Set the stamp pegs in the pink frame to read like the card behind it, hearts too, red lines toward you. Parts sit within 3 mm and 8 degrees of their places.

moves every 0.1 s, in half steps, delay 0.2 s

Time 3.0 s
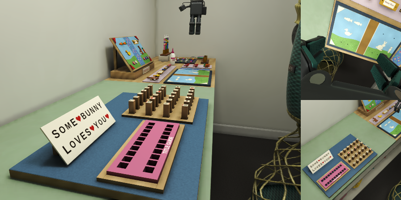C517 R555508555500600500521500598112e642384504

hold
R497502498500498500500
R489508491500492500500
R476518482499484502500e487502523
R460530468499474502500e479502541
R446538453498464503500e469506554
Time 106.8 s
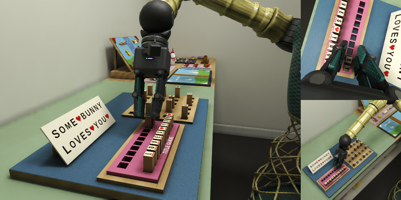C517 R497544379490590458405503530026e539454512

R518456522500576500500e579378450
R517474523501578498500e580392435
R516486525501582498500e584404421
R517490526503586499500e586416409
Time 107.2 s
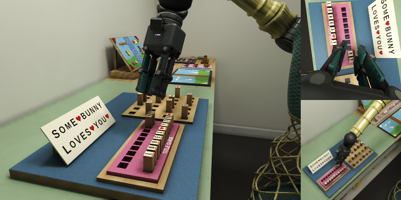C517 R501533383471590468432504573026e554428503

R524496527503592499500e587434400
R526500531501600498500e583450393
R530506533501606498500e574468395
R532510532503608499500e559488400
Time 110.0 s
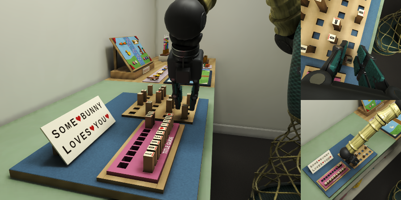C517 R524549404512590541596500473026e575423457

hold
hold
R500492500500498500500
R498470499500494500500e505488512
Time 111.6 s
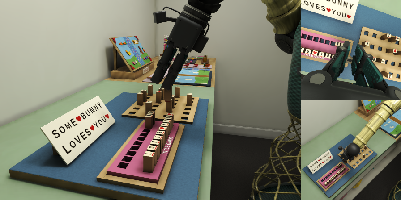C517 R506530388458591505509499600015e569417481

R476504466497408498500e426562587
R478504469498416499500e425574579
R481506473498422499500e427584571
R483508474498424499500e431594562
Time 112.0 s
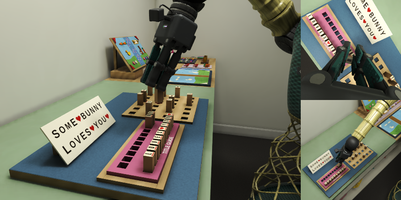C517 R501530380465591477444499583015e554429498

R484510475497424498500e435602550
R483514477497426498500e441606535
R488520484498446499500e457584519
R494526490499472502500e475552507
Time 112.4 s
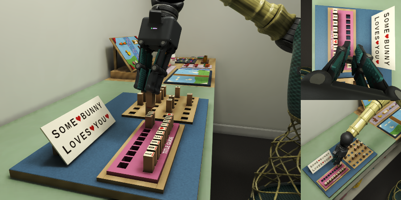C517 R497531375484591461408501539015e540450509

R500518496499490502500e490522501
Re497506501
hold
R500500500500500500500
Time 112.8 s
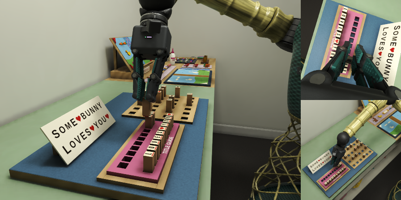C517 R496535374489590459404500527015e537457510

hold
hold
R501516498499500497500
R501534498
R500544500
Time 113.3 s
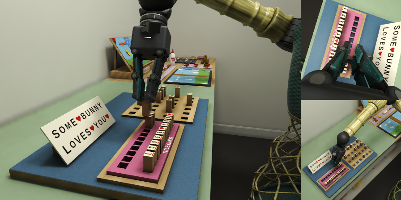C517 R496536373489590459404501527015e537458509

R500540500
R501532498
R500528500
R500526500e494516499
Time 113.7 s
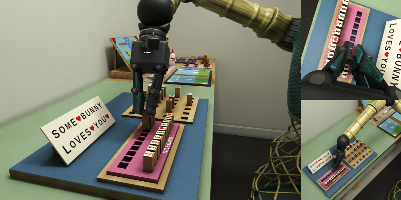C517 R496545373490590458404502527015e535461508

R500530500
R500532500
R501524498
R501512498
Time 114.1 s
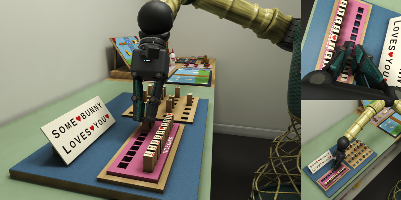C517 R496549373490590458404502527015e535463508

R501504498
hold
hold
R500500500
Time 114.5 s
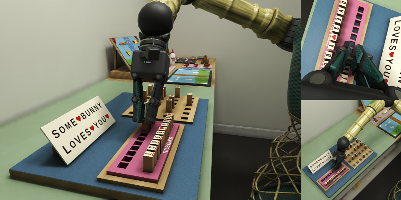C517 R496549373490590458404502527015e535463508

hold
hold
hold
R500500500500500500511
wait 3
R501498498
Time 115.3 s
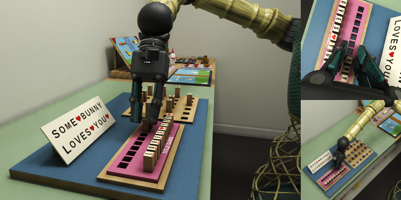C517 R496549374490590458404502527026e535463508

R502478501
R502454508
R501432539e511470545
R501424576e516466581
R501442608e519470608
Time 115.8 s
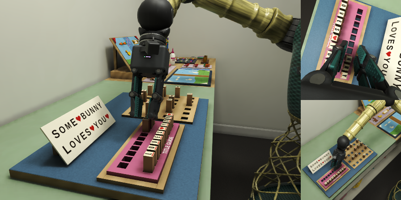C517 R496542375490590458404501527026e536458512

R502464626e521482620
R503486633e523494626
R504502635e526504625
R504512635502500501500e531510623
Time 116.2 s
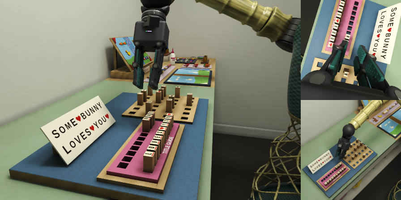C517 R497531399489590458404501527026e541454538

R503516633e534518618
R503522633e538524616
R503530633e542528613
R503534624e542532604
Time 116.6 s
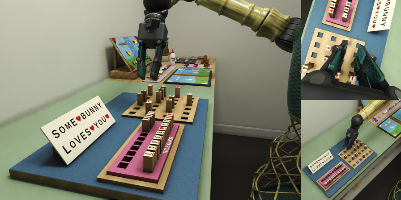C517 R497534431488590458404500527026e549457564

R501536611e539534589
R502534582e530530565
R502528549
R501516523
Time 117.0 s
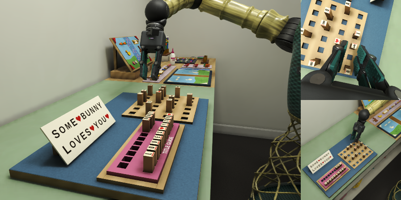C517 R498540453488590458404500527026e558464583

hold
R500500500
hold
hold
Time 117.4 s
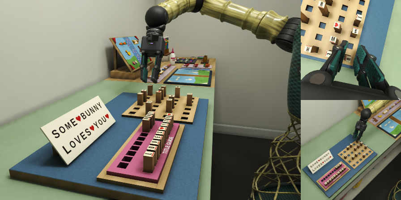C517 R498543458489590458404500527026e559465586

R501510498
R501522498
R501526498
R500520500
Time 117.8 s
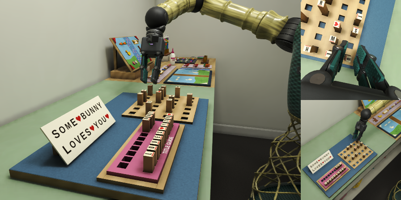C517 R498546457489590459404500527026e558466585

R500510500
R500504500
hold
hold
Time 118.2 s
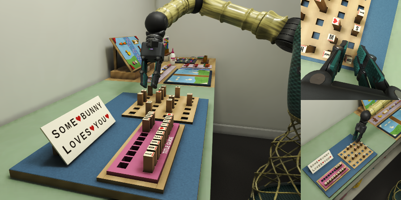C517 R498549457489590459404501527026e558466585

R501498498502500501482
hold
R501500498500500500500
hold
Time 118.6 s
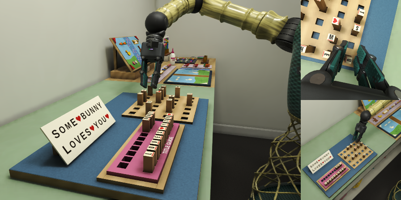C517 R498548457488591459404500527015e557466584

R500498500
R501480498e502500504
R501456494
R501432470
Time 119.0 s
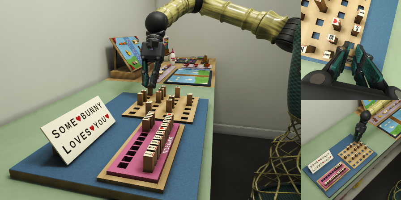C517 R498547457489590459404500527015e558466585

R499418437
R497426408e472458427
R497448388e462466409
R495468380e459470398
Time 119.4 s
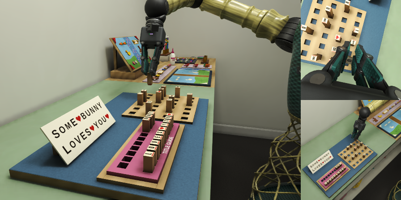C517 R498531445489591459404500527015e555458576

R496478373e460476392
R497488372498500499500e462484389
R496496373e466490386
R496504373e470496386
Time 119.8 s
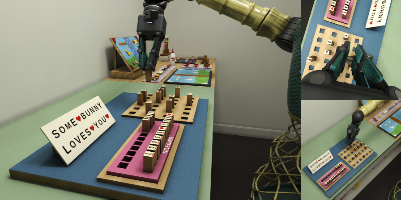C517 R497526419490591459404501527015e546453552

R496508373e473502386
R496512373e477506383
R496516373e481512383
R497522383e486518391
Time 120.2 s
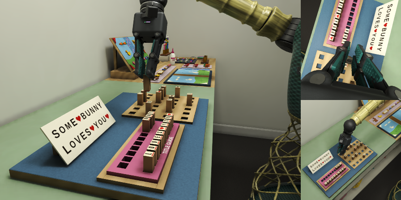C517 R495528391490591459404502527015e540453526

R496526397e489522402
R497528432497500501500e492520433
R498530467e495514468
R498520492e496510491
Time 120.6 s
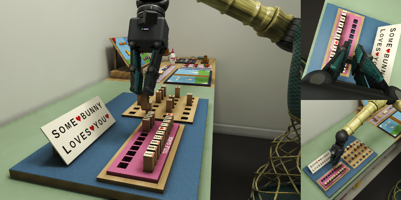C517 R495533369490591459404502527015e537457505

hold
hold
hold
hold
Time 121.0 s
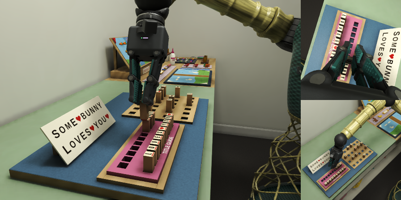C517 R495535368490590458404502527015e537458504

R500516500501500503500
R501534498502500505500
R501542498
R501540498501500503500
R500532500e495516497
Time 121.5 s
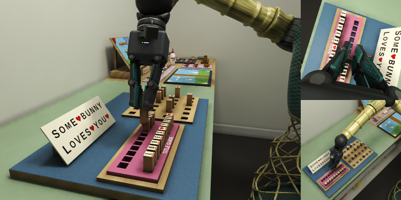C517 R495540368488590459404499527015e537459503

R500526500
R500526500
R500528500
R500526500
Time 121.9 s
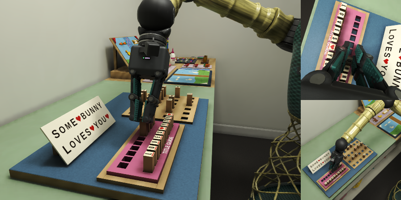C517 R495547368487590459404499527015e536461502

R499518502
R500512500
R500504500
R500502500
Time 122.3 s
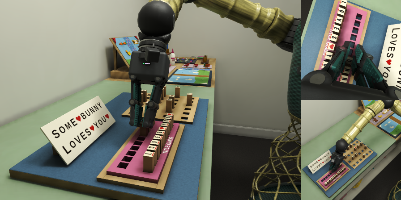C517 R495549368487590459404499527015e536462502

hold
hold
R500502500500500500511
hold
hold
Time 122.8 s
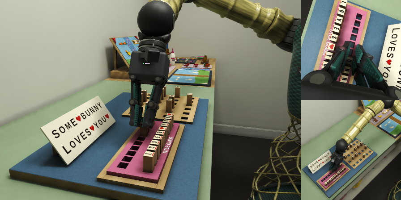C517 R495549368487590459404499527015e536462502

hold
R501484503
R503460506e504486514
R516442528e509470537
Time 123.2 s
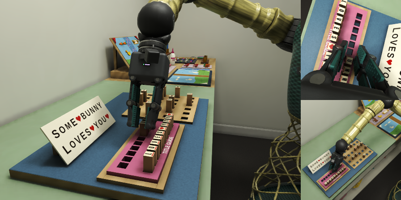C517 R495549368487590459404499527026e536461502

R535436559501500498500e517452567
R552444587e523446593
R563464604e526454609
R566488611e528466613
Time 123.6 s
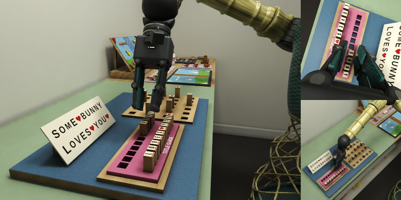C517 R500537377487590459404499527026e539452515

R567502614e531474612
R567512614e532482610
R567520614e534488607
R563528607502500497500e532496601
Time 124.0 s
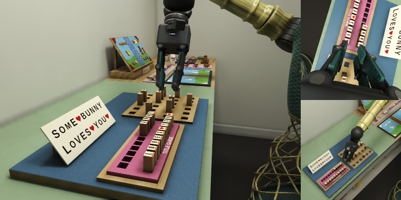C517 R514534401487590459404499527026e546445539

R558530597e529502590
R546530577e523506568
R530528549501500498500
R516522525
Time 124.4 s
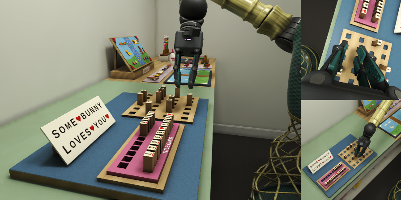C517 R527540423488590458404499527026e553445559

hold
hold
hold
R502514501
